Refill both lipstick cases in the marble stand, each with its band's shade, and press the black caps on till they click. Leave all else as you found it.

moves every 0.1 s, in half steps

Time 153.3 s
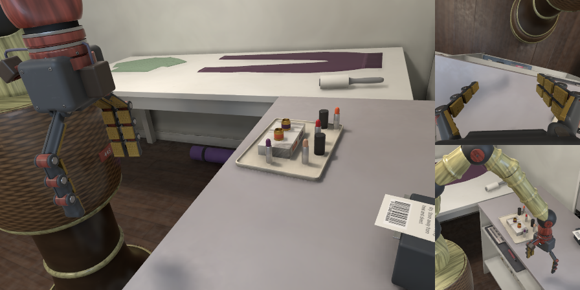C527 R452552339500600501518499598132e407403390

R499496502500500500460
R508498514500502500460
R526500531500506500460
R547504551500508500500
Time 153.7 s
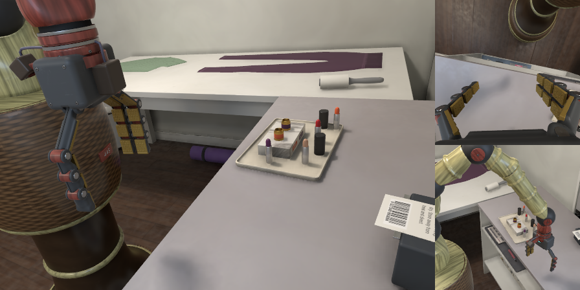C527 R456552342499600501521500598129e409403391

R565506568500508500500
R572508577499508497460
R573506578499508497460
R573506578501508498460
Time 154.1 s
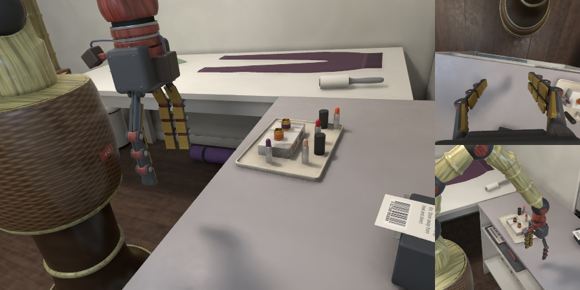C527 R472554358499600499527501596096e417404398

R575508579501508498460
R575510579501508498460
R573510578501508498460
R573510578501508498460
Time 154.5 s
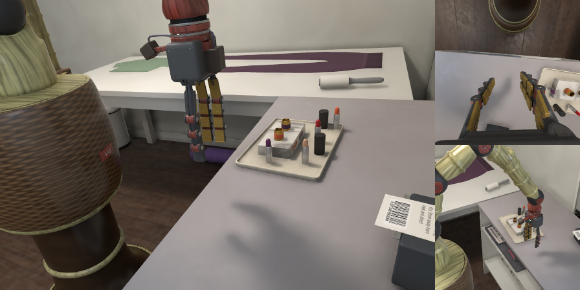C527 R488557374499600499533501594059e426407404

R574508576502510497465
R573510578504510497500
R574512576501508498500
R574514573501508498500
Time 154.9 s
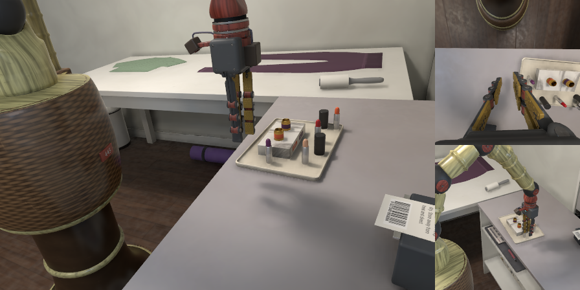C527 R504560390499600499540501592029e436412412

R570516571501510498500
R560516561502510497500
R546516549502508497500
R529512530
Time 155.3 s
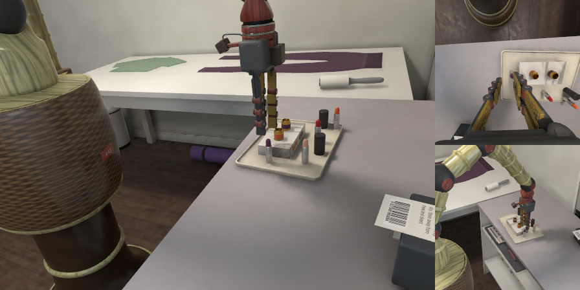C527 R516564403500600499546501589029e445417418

R515510515501504498500
R506504506
hold
hold
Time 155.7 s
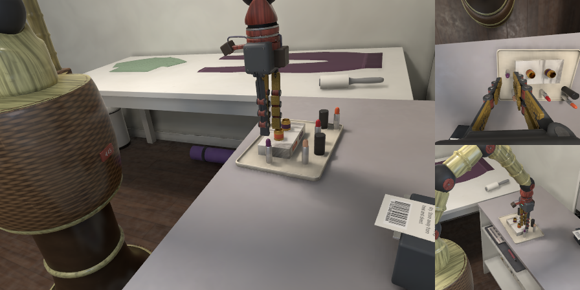C527 R518566404500600500547501588029e447419419

hold
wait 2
R497496498
R497494498
hold
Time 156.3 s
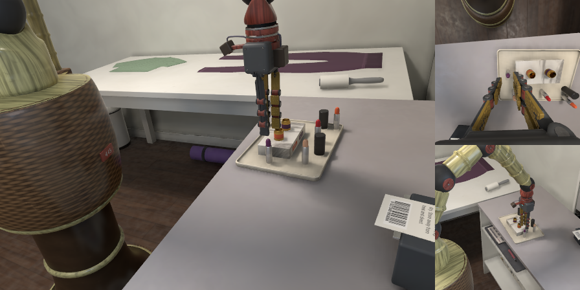C527 R518565404500600500547500588028e446419418

hold
hold
R496516500
R495536502
R495548502
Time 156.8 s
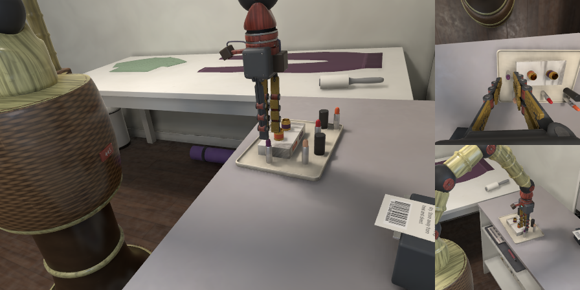C527 R517569404500600500547500588029e448421418

R498544499500500500484
R497534498
R497520498
R498506499
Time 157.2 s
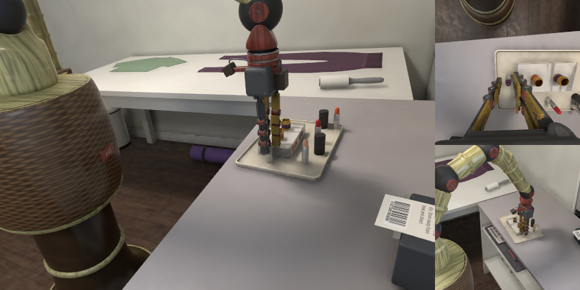C527 R517577404500600500547500588027e452426417

hold
hold
hold
R498496499500500500497
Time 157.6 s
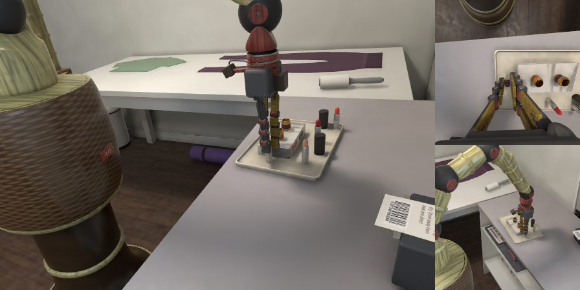C527 R517578404500600500547500588014e452426417

hold
hold
R498474499
R499450502
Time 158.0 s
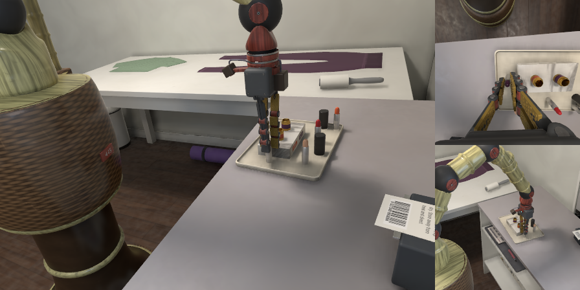C527 R517576404499600500547501588014e451425418

R509430521
R519428543
R534436562
R540452575
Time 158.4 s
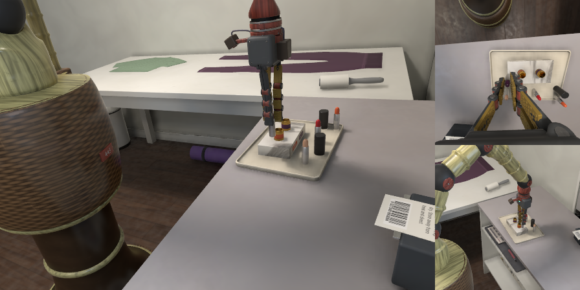C527 R521562412500600499547500588014e447418423

R543468579
R541478578
R534490567
R524500550
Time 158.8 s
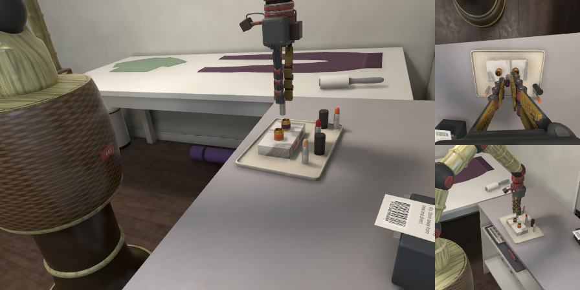C527 R531558429499600499547501588014e450420432

R514508528
R507510513
R503506504
R500502500
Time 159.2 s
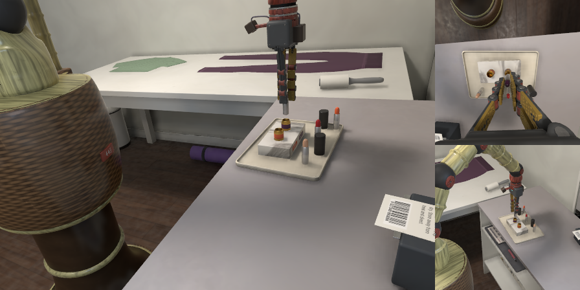C527 R533560433499600499547501588014e453422434

R497498498501500498500
hold
hold
hold
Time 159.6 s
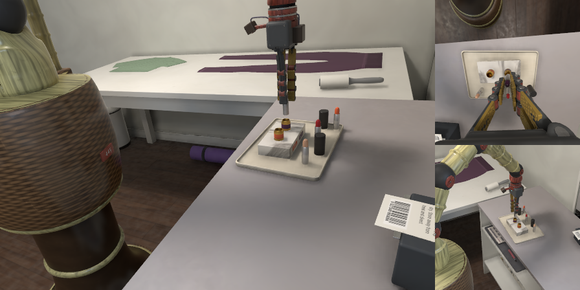C527 R533560433500600500547500588014e452422434

R498504499
R496512500
R496518500
R497518498
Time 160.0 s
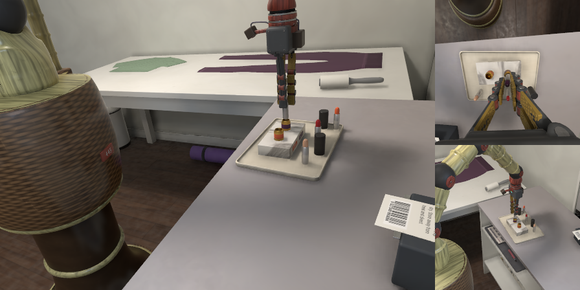C527 R533564433500600500547500588014e453424434

R498524499
R498528499
R498528499
R498520499
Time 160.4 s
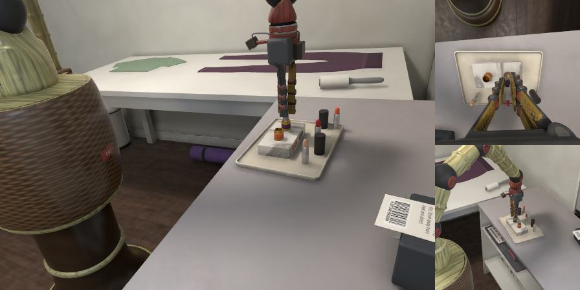C527 R533570433500600500547501588014e456427434

R497510498
hold
hold
hold
R497500498500500500514
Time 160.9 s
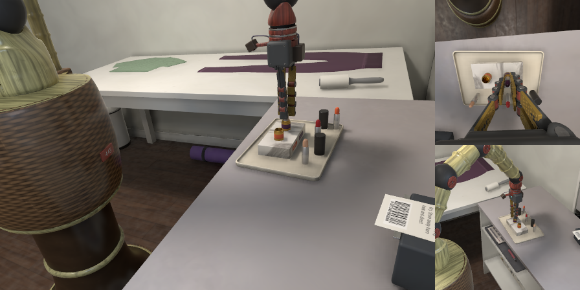C527 R533571433500600500547500588014e456428434

hold
hold
hold
hold
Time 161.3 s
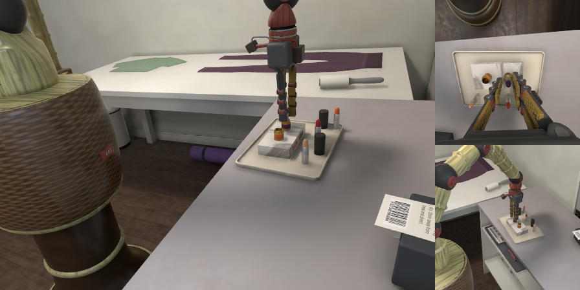C527 R533571433500600500547500588028e457428434

hold
hold
hold
R498474499500502500500
R503452499500506500500
